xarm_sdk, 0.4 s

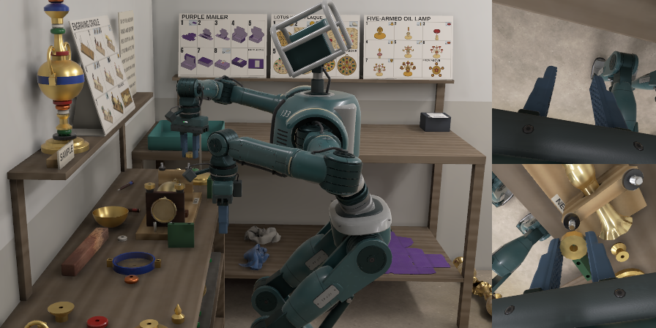R 416 -75 923, -1 -1 -100, 92 -39 0, 27. L 279 402 861, 0 0 -100, 0 -100 0, 40. Base. Camera 180 1933 1420, 3 -97 -25, -100 -3 1
right.set_servo_cartesian([415.7, -75.3, 923.0, -180.0, 0.7, 67.3])
right.set_gripper_position(212)
left.set_servo_cartesian([279.3, 401.8, 860.9, 180.0, 0.2, 0.2])
left.set_gripper_position(308)
base.move(0.0, 0.0, 0.0)

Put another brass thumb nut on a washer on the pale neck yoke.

right.set_servo_cartesian([419.2, -66.1, 909.1, -180.0, 0.7, 67.3])
right.set_gripper_position(3)
left.set_servo_cartesian([279.3, 401.7, 860.9, 179.9, 0.2, 0.2])
base.move(0.0, -0.2, 0.0)
